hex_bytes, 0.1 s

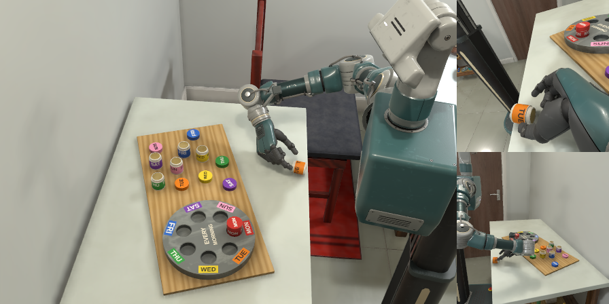R 198 1060 1079, 75 62 -25, -32 0 -95, 33, tips 15 13 124, 15 80 125, 6 43 74, -10 40 66, -21 39 60. Base. Camera 1110, 1 69 72, 100 -1 0

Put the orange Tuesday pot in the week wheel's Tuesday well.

7DE80184E8067FC7F5A6B800800800800800800800800800800800800800800800800800800
